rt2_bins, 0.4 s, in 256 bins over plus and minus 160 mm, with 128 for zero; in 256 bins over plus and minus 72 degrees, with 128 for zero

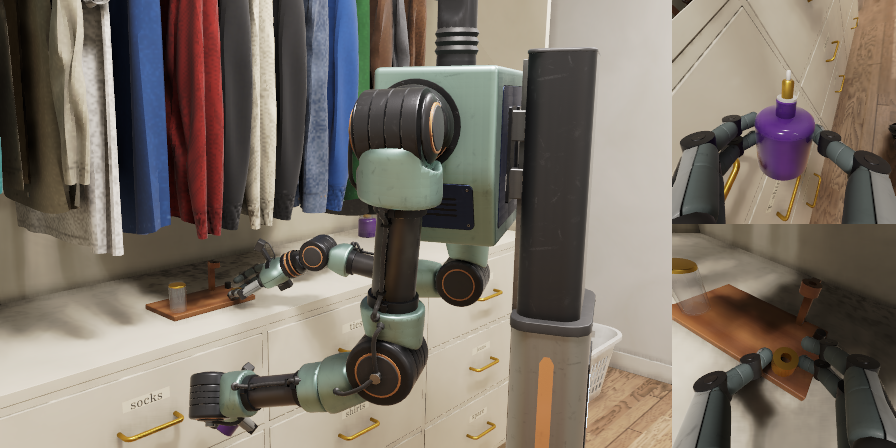R 613 -261 840, 89 0 -46, 12 -96 24, 29, tips 0 -21 145, 12 27 146, -12 22 147. L 470 12 693, 33 -79 -52, -84 0 -54, 53, tips 0 36 145, 12 -34 147, -12 -34 147. Base. Camera -173 1046 1298, 37 -91 -20, -92 -38 0

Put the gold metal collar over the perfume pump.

0 128 128 128 128 128 128 233 128 131 128 128 128 128 128 122 129 128 128 128 128 128 128 178 128 128 128 128 128 128 128 128 128 128 128 128
